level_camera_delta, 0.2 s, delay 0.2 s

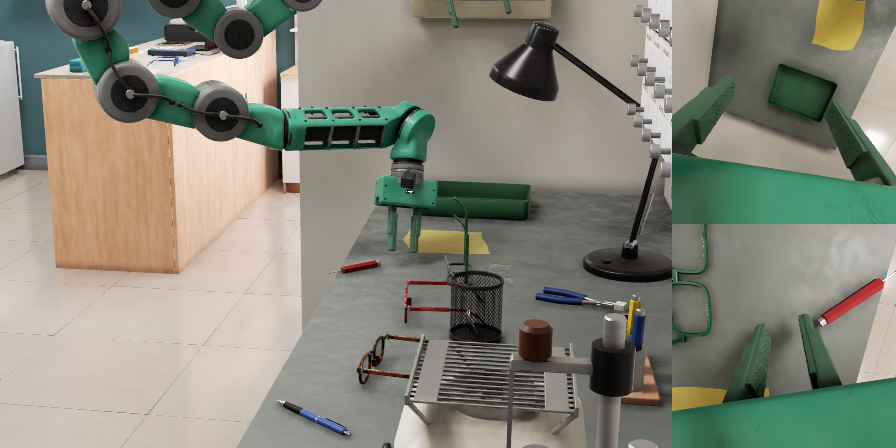R 123 580 1906, -7 93 -36, -97 -15 -20, 32. L 311 167 2295, 22 92 -32, -96 27 13, 104. Camera 608, 0 27 96, 100 1 0

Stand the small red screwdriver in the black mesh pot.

R492493500509467513500 L500500500
